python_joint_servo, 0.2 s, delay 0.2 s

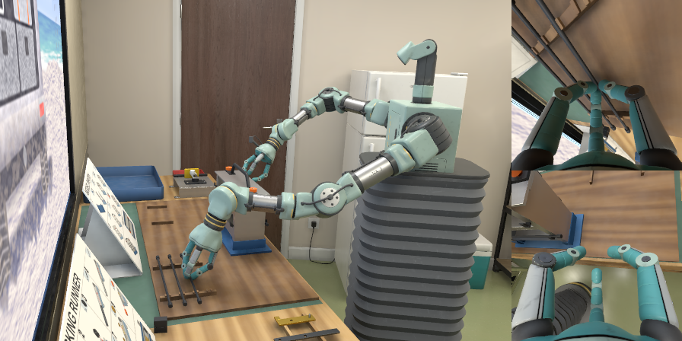R joints 104 48 -131 96 108 -16 136, 621 -217 165, 50 50 -71, 6 -84 -54, 38, tips 0 -27 146, 23 14 146, -24 14 146. L joints 54 23 -16 43 43 -84 44, 704 437 32, 38 18 -91, -82 -38 -42, 3, tips 0 12 147, 6 -5 146, -6 -5 146. Torso joints 452. Base. Camera 418 1550 611, 10 -97 -23, -99 -11 4
right.servo_j([1.824, 0.839, -2.289, 1.675, 1.884, -0.285, 2.381])
right.gripper.move(0.038)
right.move_thumb(0.000, -0.027, 0.146)
right.move_index(0.023, 0.014, 0.146)
right.move_middle(-0.024, 0.014, 0.146)
left.servo_j([0.945, 0.397, -0.278, 0.744, 0.743, -1.473, 0.766])
left.gripper.move(0.003)
left.move_thumb(0.000, 0.012, 0.147)
left.move_index(0.006, -0.005, 0.146)
left.move_middle(-0.006, -0.005, 0.146)
torso.move(0.452)
base.move(0.000, 0.000, 0.000)

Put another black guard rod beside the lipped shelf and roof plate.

right.servo_j([1.824, 0.840, -2.289, 1.676, 1.883, -0.285, 2.382])
right.move_thumb(0.000, -0.026, 0.146)
right.move_middle(-0.024, 0.015, 0.146)
left.servo_j([0.947, 0.403, -0.262, 0.795, 0.760, -1.541, 0.793])
left.gripper.move(0.000)
left.move_thumb(0.000, 0.001, 0.141)
left.move_index(-0.005, 0.003, 0.138)
left.move_middle(0.006, 0.004, 0.138)
